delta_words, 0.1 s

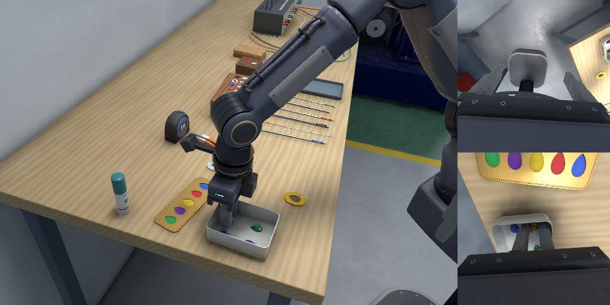R 27 534 471, 0 100 0, 36 0 93, 17. L 282 286 195, 0 100 0, -59 0 81, 110. Camera 555, 3 63 78, 100 -5 0

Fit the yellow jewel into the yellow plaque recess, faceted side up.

R left 2 up 27 away 2 ccw 4 close 5 L right 0 tipaway 0
